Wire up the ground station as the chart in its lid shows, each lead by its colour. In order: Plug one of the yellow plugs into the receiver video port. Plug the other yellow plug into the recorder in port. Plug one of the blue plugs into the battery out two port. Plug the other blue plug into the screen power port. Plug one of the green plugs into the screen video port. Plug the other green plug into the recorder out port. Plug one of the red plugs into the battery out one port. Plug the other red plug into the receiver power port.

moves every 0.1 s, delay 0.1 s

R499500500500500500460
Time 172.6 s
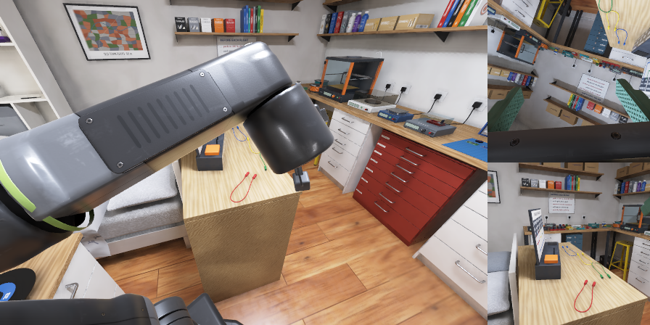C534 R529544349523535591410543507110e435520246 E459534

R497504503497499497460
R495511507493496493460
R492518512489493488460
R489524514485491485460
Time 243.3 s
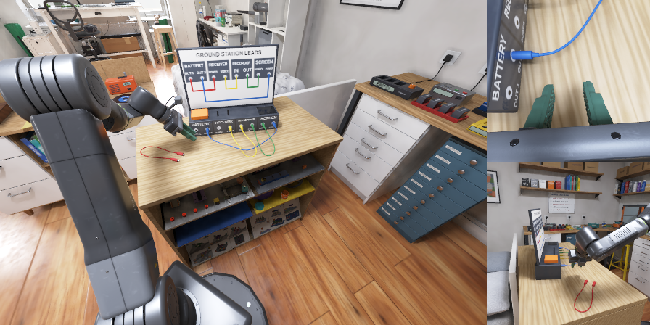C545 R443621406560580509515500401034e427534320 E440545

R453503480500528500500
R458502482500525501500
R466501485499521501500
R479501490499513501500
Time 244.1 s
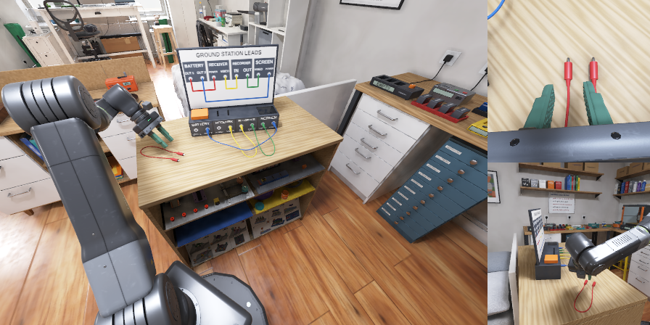C545 R423623397558580485474500403034e416543325 E440545

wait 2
R501499498
hold
R501499499
hold
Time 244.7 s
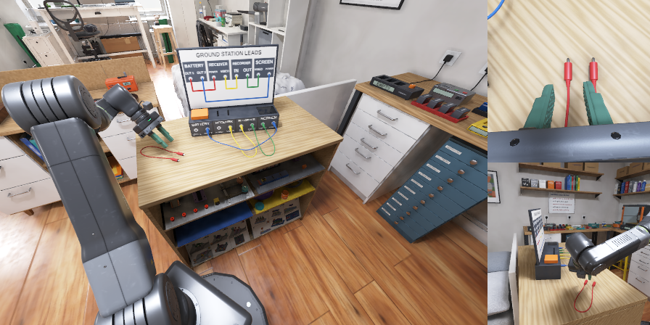C545 R423623397558580484474500403034e416543325 E440545

hold
R508509497500502500500
R515519495500504500500
R517522495500504501500
R515520495501503501500
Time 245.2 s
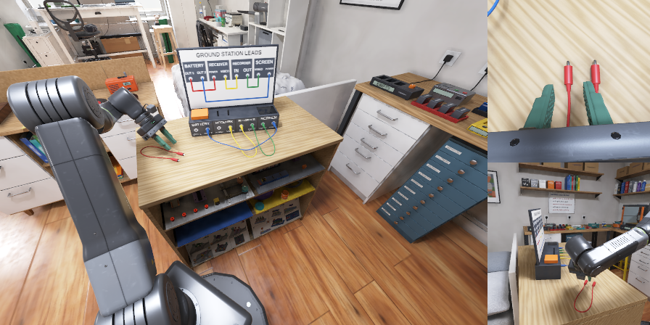C545 R427628396558580482471500404034e418544327 E440545

R512516496
R508511496500501500500
hold
hold
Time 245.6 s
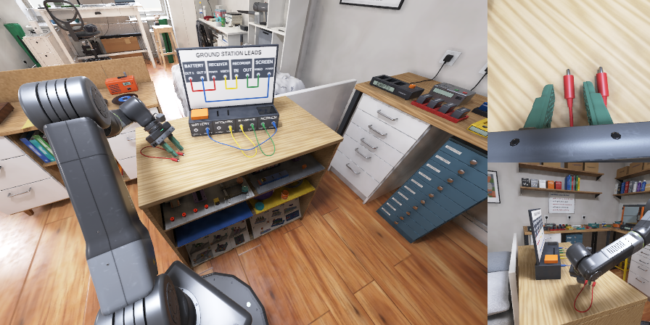C545 R432635395557580481468500405034e419544328 E440545

R501499499
hold
R500499499500500500466
hold
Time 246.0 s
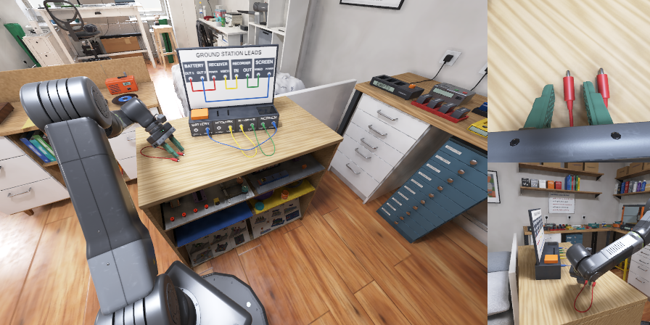C545 R432635395557580481468500405034e419544328 E440545

hold
hold
hold
hold
hold
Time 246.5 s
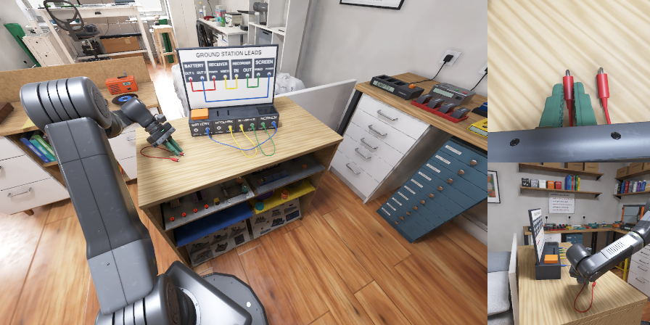C545 R432635395557580481468500405012e419544328 E440545

hold
R498492501500494500500
R496485504500488500500
R498484506501482500500
R502487508501478500500
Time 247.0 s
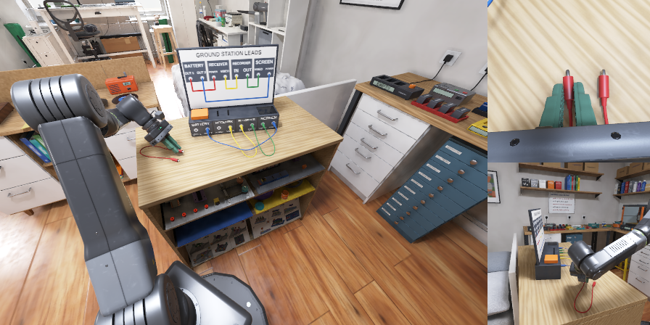C545 R430631397559580488480499402012e419542326 E440545

R507490509500475500500
R510494509500474500500
R511496509500473500500
R510496509501473500500
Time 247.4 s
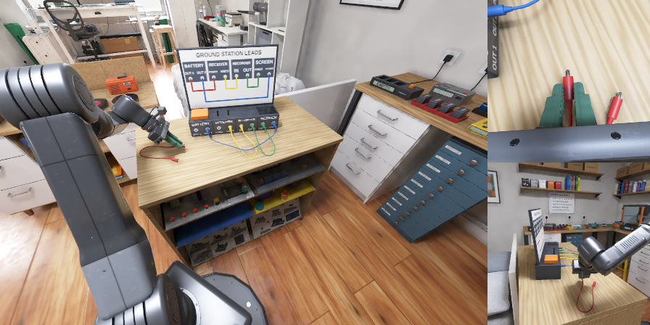C545 R434628402558580513523499403012e423534318 E440545

R510496509501473500500
R509496509500473500500
R509497509500473500500
R509497508500473501500
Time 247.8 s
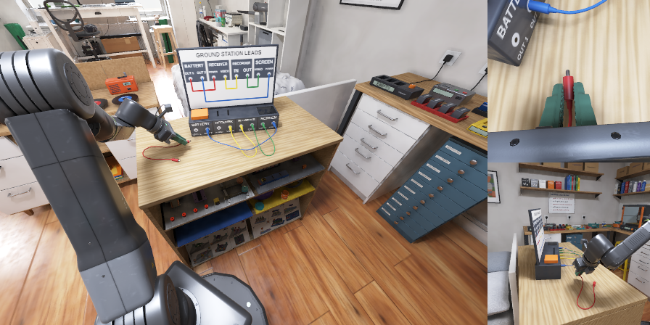C545 R437627406550580533556499417012e427530314 E440545

R509497508500473501500
R508498508501474500500
R508498508501474500500
R507498507500473500500
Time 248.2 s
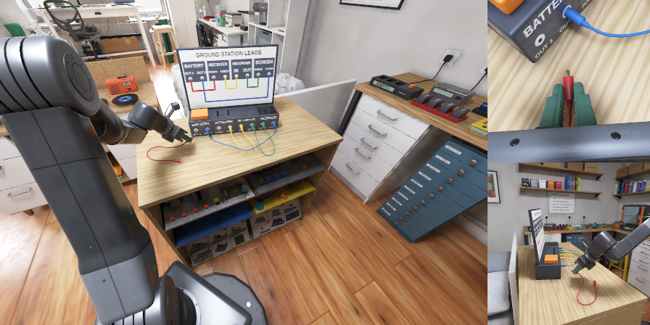C545 R441626410530580552586499450012e436524309 E440545

R507498506500473500500
R507499506500473500500
R507499506500475500500
R507499505500477500500
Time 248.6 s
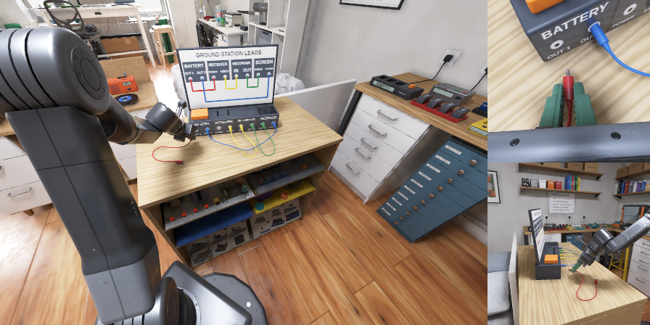C545 R444626414508580559599500487012e442522307 E440545

R505499507500479500500
R503500509500482500500
R500501510500486500500
R498500510500491500500
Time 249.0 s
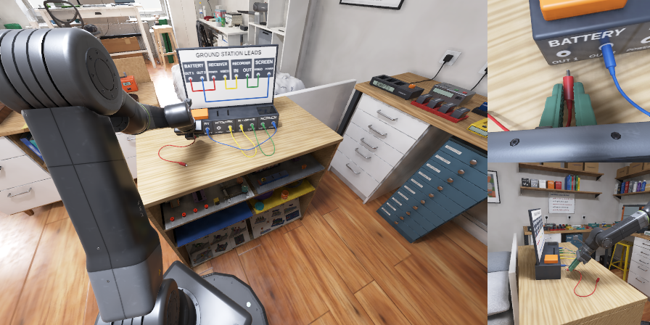C545 R446626418492580559599500514012e445523309 E440545

R498500507
R499500503
hold
hold
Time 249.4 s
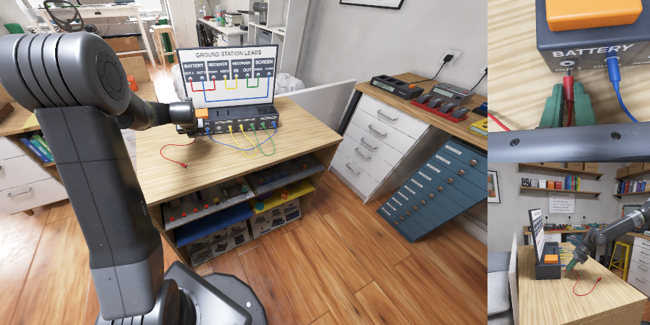C545 R445626420490580559599500517012e445524311 E440545

hold
hold
hold
R500499501
R500499503
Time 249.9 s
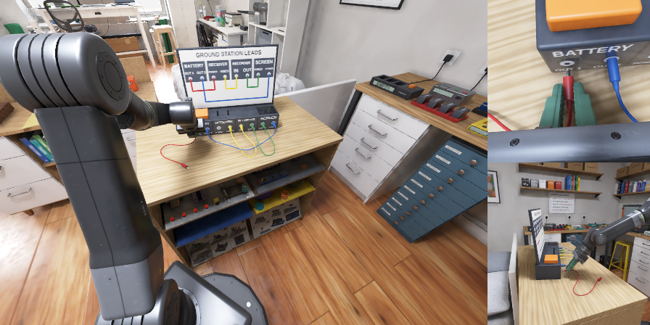C545 R445626420490580559599500517012e445524311 E440545

R500499504
R499499505
R499499505
R499499505
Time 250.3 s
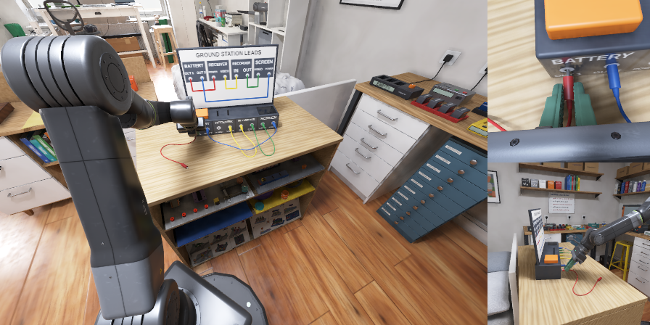C545 R445626423490580559599500517012e445525313 E440545

R499499506
R499499507
R499499508
R499499509
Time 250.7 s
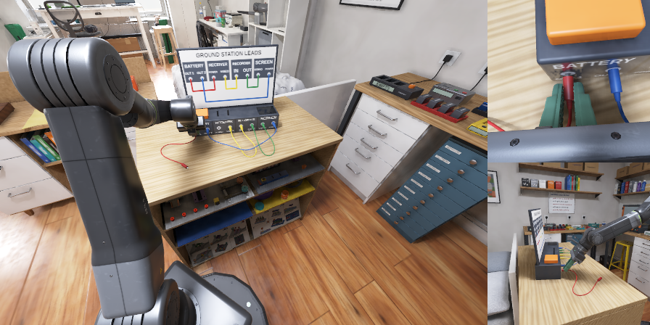C545 R445626424490581558599500517012e445526315 E440545

R498499510
hold
R499499507
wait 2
R499499502
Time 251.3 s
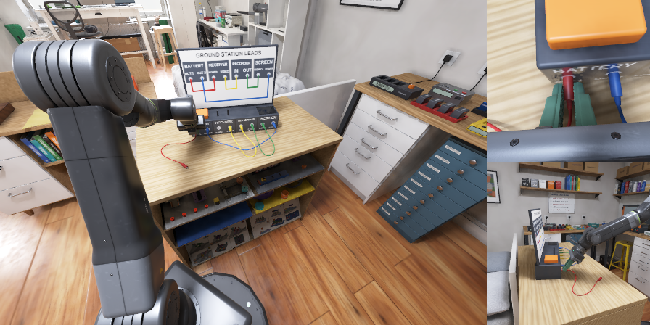C545 R445626425490581557599500517012e445527315 E440545

R500499498
hold
hold
hold
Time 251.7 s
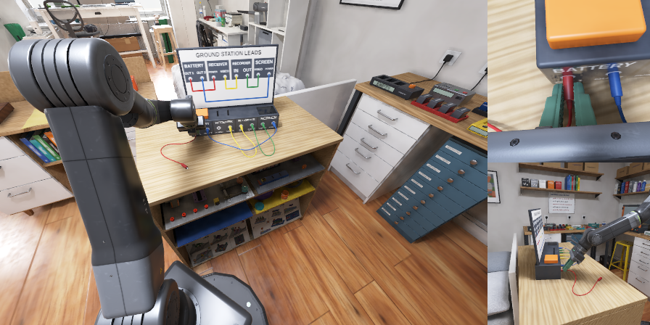C545 R445626424490580559599500517012e445526314 E440545

hold
R500498498
R499498498
R499498497
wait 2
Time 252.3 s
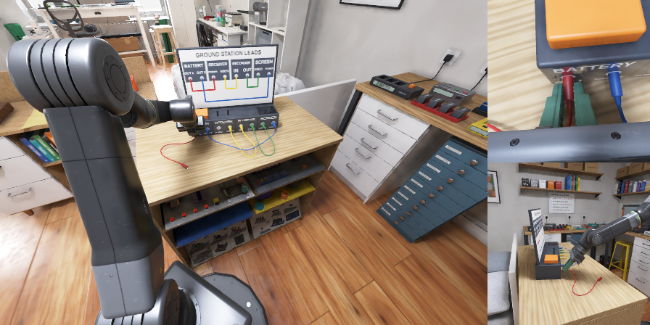C545 R445626424490580559599500517012e445526313 E440545

R500499499500500500500
hold
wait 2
R500499498500500500523
hold
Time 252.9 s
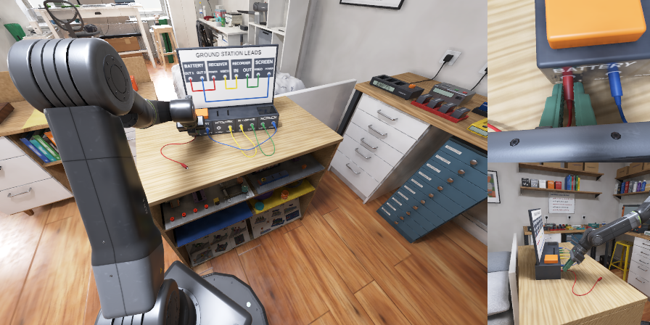C545 R445626424490580559599500517012e445526314 E440545

hold
hold
hold
hold
R500495497500501500500
